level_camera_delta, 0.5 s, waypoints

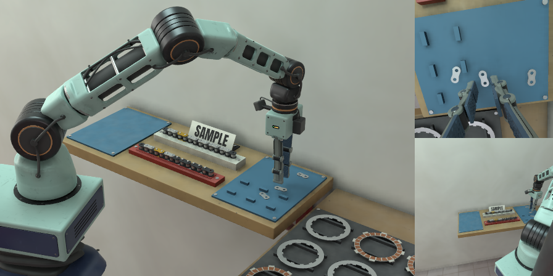R 188 909 1535, 1 100 0, 51 0 86, 25. Base. Camera 1846, 0 47 89, 100 0 0

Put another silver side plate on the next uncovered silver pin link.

R500532501 B500500500
